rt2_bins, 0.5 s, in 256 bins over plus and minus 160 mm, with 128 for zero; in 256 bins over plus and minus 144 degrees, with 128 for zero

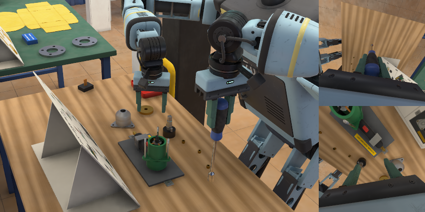R 400 -142 128, 0 -1 -100, 86 -50 0, 68. L 437 273 334, 1 0 -100, 100 -1 1, 29. Base. Camera 924 926 849, -39 -76 -51, -89 45 2

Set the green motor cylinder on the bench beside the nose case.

0 160 219 151 128 128 128 96 128 128 128 128 128 128 255 128 128 128
